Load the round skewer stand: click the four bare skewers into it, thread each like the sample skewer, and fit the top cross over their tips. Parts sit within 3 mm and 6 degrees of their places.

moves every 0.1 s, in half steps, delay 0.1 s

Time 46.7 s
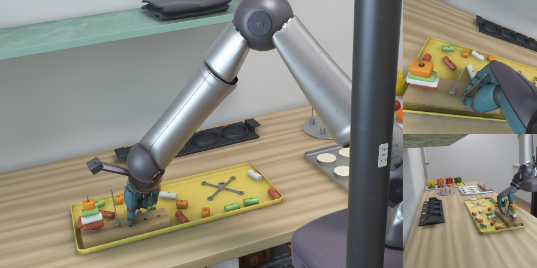C524 R443657492474597499497500600001t515535624i516559625m506544572r490540563l479539557e520543456

Rt500505499i500496499m500500497l500500498
Rt500504499i500497499m500500497r500501498l500501498
Rl500501499
hold
R503496499m500500501
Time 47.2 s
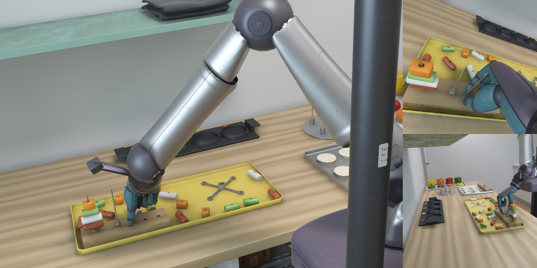C524 R443657492474597499497500600002t515535624i516560625m507544567r490541560l479541554e520543456

R503482499
R504462501
R514434513
R532416530500502500500
R557416555501504498500e576456513
R580426576499506497500
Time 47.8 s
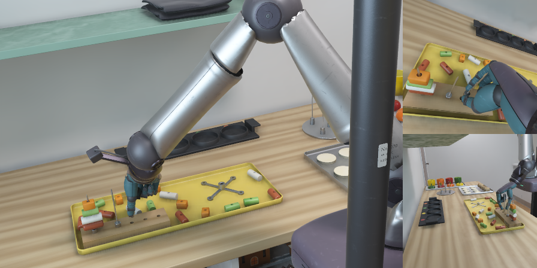C524 R444649494474597499497500600002t515535624i516560625m507544568r490541560l479541554e525539456

R597442594499508496500
R607454602499510496500
R610464605499510496500
R612468606501510496500
R614472607501510496500
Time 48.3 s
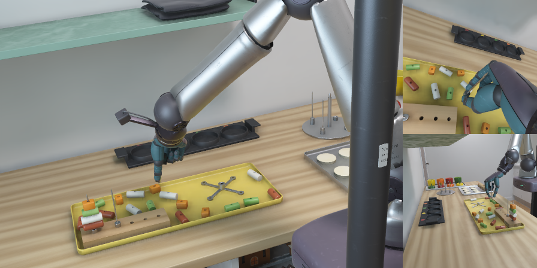C524 R462638511476597500502501600002t515535624i516560625m507544568r490541560l479541554e540532459

R614472607501510498500
R616476605501510498500
R618476606501508498500
R619478604501508498500
R619480604501508498500
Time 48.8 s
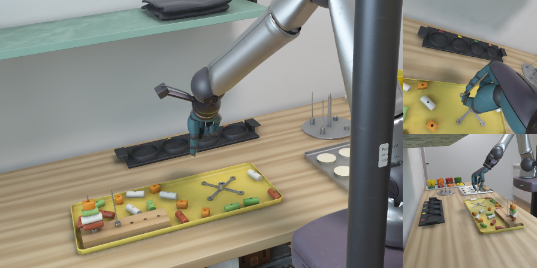C524 R483633532478598502508500600002t515535624i516560625m507544568r490541560l479541554e550529460

R619482602501510498500
R621484603500510500500e546500533
R622484601500508500500
R624486602500508500500
R623488599502508501500
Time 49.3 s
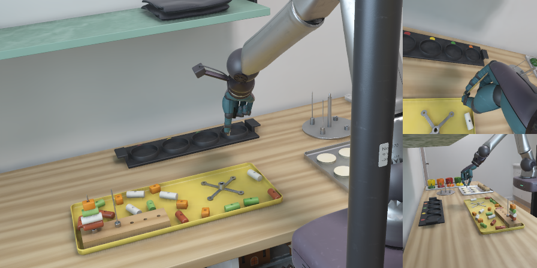C524 R506630552479598503514500599002t515535624i516560625m507544568r490541560l479541554e559528465

R623488599501508503500
R624488600501508503500
R626488600501508503500
R624488600501508503500
R625488598501508503500
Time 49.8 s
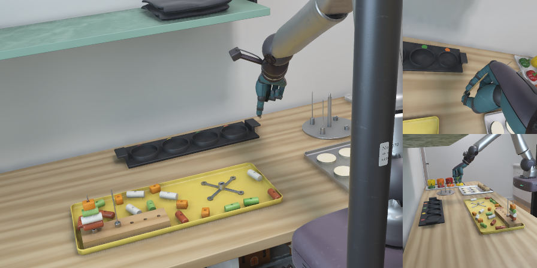C524 R529628571478598504519501598002t515535624i516560625m507544568r490541560l479541554e569530473

R625488598501508503500e574536555
R625488598501508503500
R625488598501508503500
R625488598501508503500
R623488599501508503500
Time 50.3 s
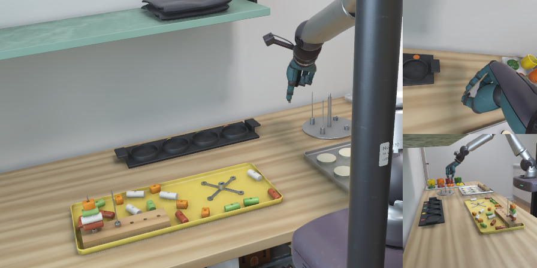C524 R553626590477597505524501597002t515535624i516560625m507544568r490541560l479541554e582537484

R623488599501508503500
R623490599503508503500
R623492599503508503500
R619502598503508503500
R612514591502508501500e544600568
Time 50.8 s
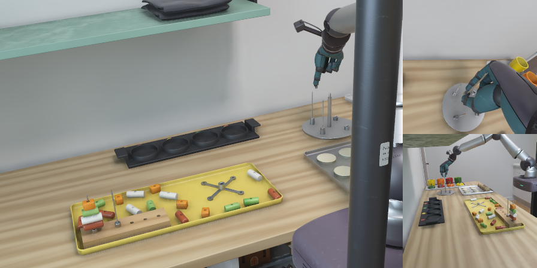C524 R577624610476597507529501596002t515535624i516560625m507544568r490541560l479541554e594549495

R588534570502506501500e533590558
R562544547
R532538524
R514522509502502501500
R504508501
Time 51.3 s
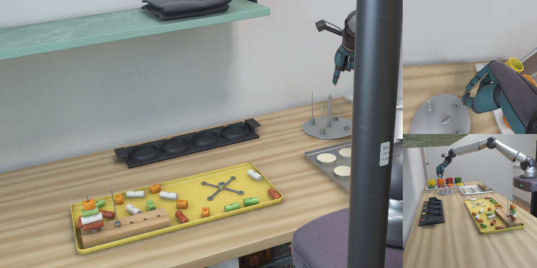C524 R593630623475596508532500595002t515535624i516560625m507544568r490541560l479541554e601564505

hold
hold
hold
R498518495501500498500
R499538491
R499564491
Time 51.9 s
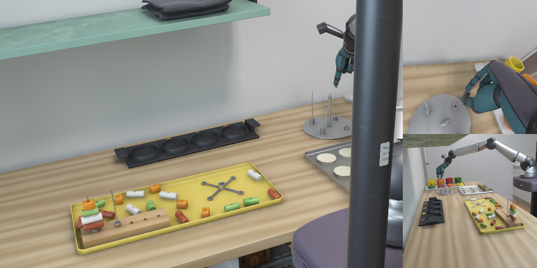C524 R594631624475596509533500594002t515535624i516560625m507544568r490541560l479541554e601565505

R500582494501502498500
R499592496
R499594497
R499578497
R499562497
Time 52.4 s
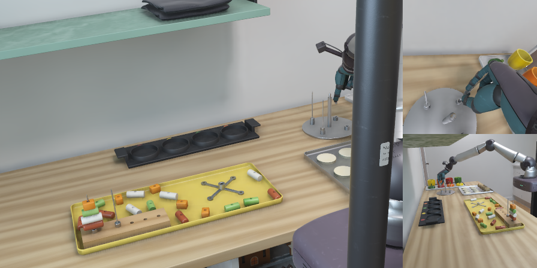C524 R594646623476597509533499594002t515535624i516560625m507544568r490541560l479541554e601569507

R501536498
hold
hold
hold
R499498497
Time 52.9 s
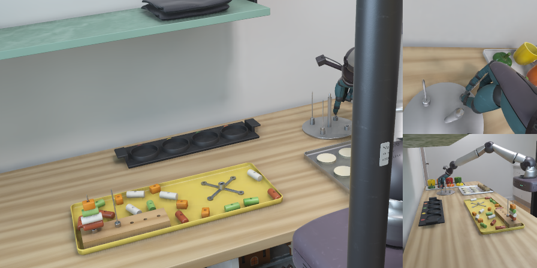C524 R594655623476597509534499594002t515535624i516560625m507544568r490541560l479541554e601572509

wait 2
R499504497500498500500
R499510497
R501516498499498502500
R501518498t501503499i500497499r500500501
R501514496t500501500i500499500r500500501
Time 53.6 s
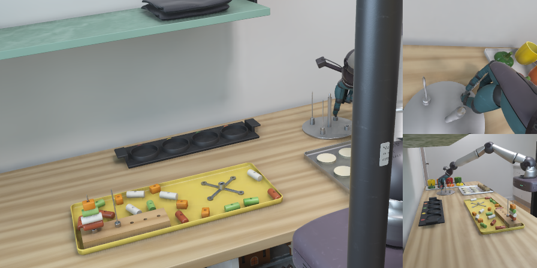C524 R593656623476597509533500595002t515535624i516560625m507544568r490541560l479541554e601573509

R499508497500500500500t500499500i500501500r500500499
Rt500498500i500502500r500500499
hold
hold
R501496498t500498500m500500502r500500502l500500502
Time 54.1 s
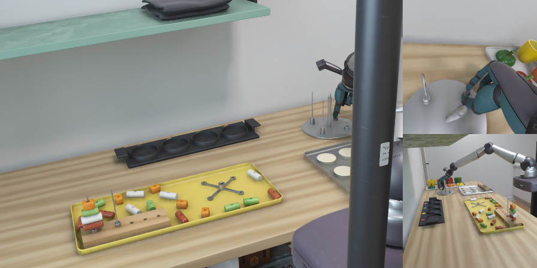C524 R593658623476597508533500595005t515533624i516562625m507544568r490541560l479541554e602575510

R501486498m500499503r500499504l500498503
R503478499t500505500i500496500m500500505r500499506l500498505
R503478499
Rt500505500i500495500
R501492498t500505500i501495500
Rt500504500i501495500
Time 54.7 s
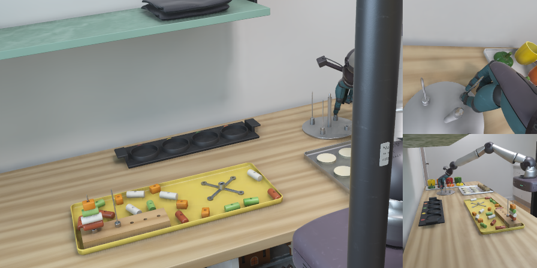C524 R594656623476597509533500595000t515537624i516558625m507544574r490540566l478539559e602573509

Rt500505500i501495500
Rt500502499
Rt500506498i500494498m500500499r500501499l501501499
Rt501508497i501493497m500500497r500500497l501501497
Rt501510497i501492497
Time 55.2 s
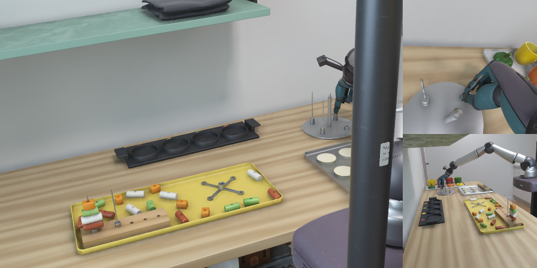C524 R594655623476597508533500595000t515539625i516554626m507544574r490540566l478539559e602573509

Rm500500497r500500497l501500497
Rt501508498m500500497r500500497
Rm500500497r500500497l500500498
hold
Rt501508497m500500497r500501498l500501498
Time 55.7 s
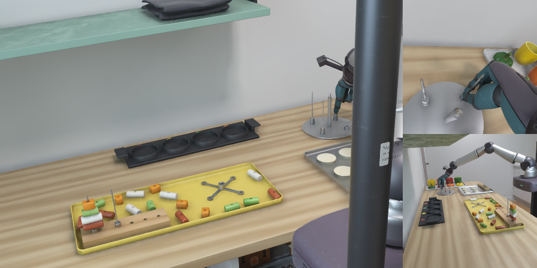C524 R594655623476597508533500595000t515540625i516554626m507544568r490540561l479540555e602573509

hold
R501498498
Rm500501498r499501498l500501499
hold
hold
R501500498
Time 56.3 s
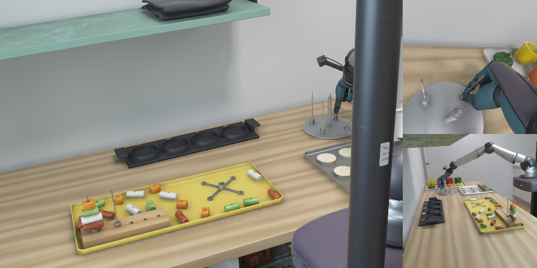C524 R594655623476597508533500595000t515540624i516554626m507545565r490541558l479541553e602573509

R501506498
R499510497
R499514497
R499516497
R499520497
R501522498
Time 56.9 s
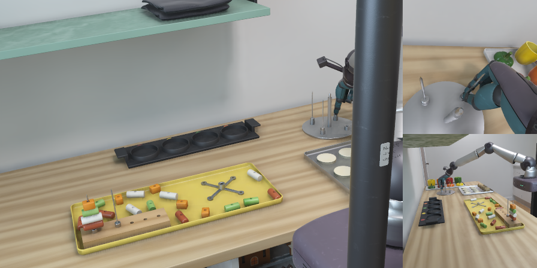C524 R594656623476597509533500595000t515540624i516553626m507545564r490541558l478541552e602574509

R499526497
R499530497
R499532497
R499538497
R499542497
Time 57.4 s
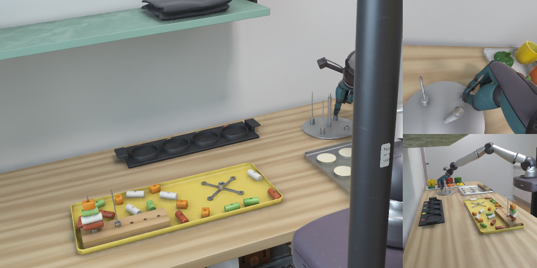C524 R594657623475596510533499594000t516539624i517552625m507545564r490541558l478541552e602575510

R500502500498500499500
hold
hold
hold
hold
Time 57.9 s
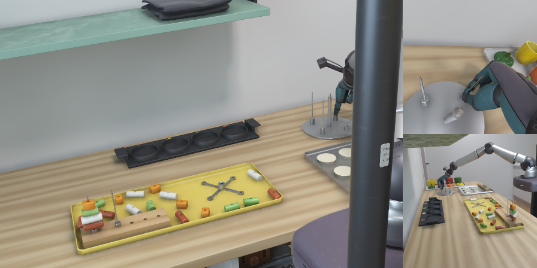C524 R594657623476597509533500595000t515539625i517552625m507545564r490541558l478541552e602574510

hold
R501500496498500499500t500506499i500497499
R501496496t500501500i500499500
R501490496t500498500i500502500
R499482497t500496500i500504500
R499466497t500491499i499510499m500500502r500500502l500499501
R499448497i499511500r500500503l500499504
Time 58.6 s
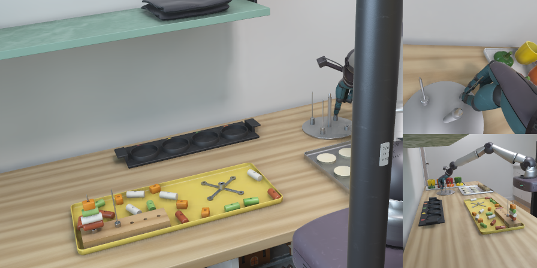C524 R594656623476597508533500595000t515537625i516554625m507545564r490541558l478541552e601574509

R499414497i499508500m500498505r500500504
R499384497500502500500t500498500m500499504r500500504l500500503
R492366493500504500500
R479368482500508500500m500500502r500500502l500500502
R449396457500520500500m500500502r500500502
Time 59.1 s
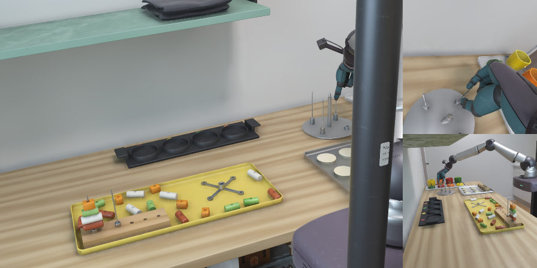C524 R594640623476597508534500594010t515529624i515565625m507544569r490541563l478540557e600567506

R420428432500530500500m499500502
R395460411500538500500m499500502e395392437
R386482400501542498500m500500502r500499501l501499501e381404434
R386494395499540497500m500500502e378420435
R384498393498538499500m500500502r500499501
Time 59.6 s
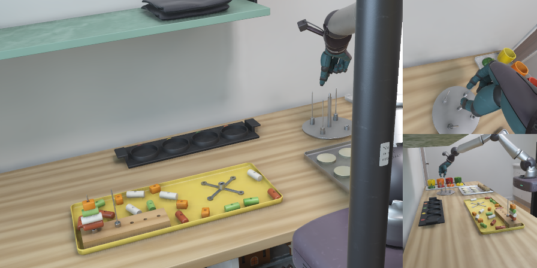C524 R579626612478597513550500587010t515529624i515565625m506543572r490541565l478540559e585548496

R384500395500532500500
R382500394500528500500
R382500394500524500500
R382500394500522500500
R381498396500518500500e440476441
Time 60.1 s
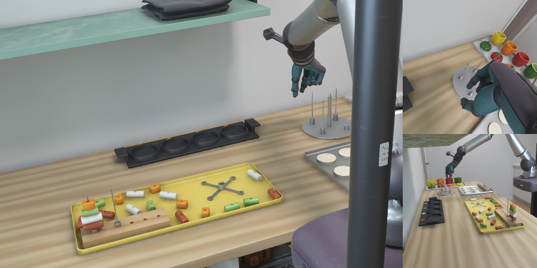C524 R556626592482597517567500574010t515529624i515565625m506543574r490540566l478539559e564537483

R381498396498514499500
R381496396498510499500
R383494397498508499500
R383494397500504500500
R383492397
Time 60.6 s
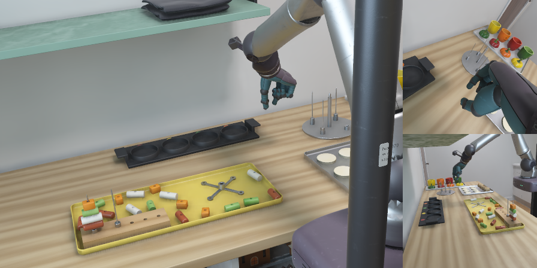C524 R533626573484597518574500567010t515529624i515565625m506543574r490540566l478539559e553532472

R381492396499496502500
R381490396499494502500
R383490397500490500500
R383490397500486500500
R383490399500482500500
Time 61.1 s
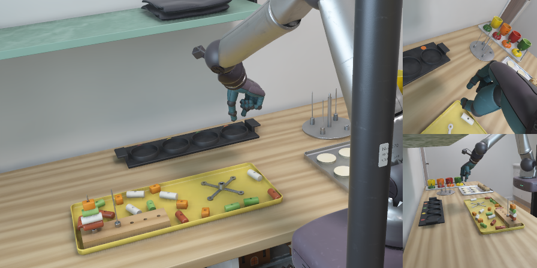C524 R510624553483597518573500568010t515529624i515565625m506543574r490540566l478539559e548530463

R383490399499480502500e484498478
R383490399499476502500
R385488397499474502500
R385488397500470500500
R383490397500468500500
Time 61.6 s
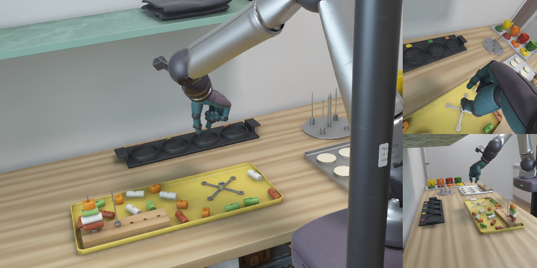C524 R486623534480597516563500577010t515529624i515565625m506543574r490540566l478539559e544530458

R383490399500464500500
R383492399499460502500
R383492399499456502500
R384494399499452502500
R388496400499448502500
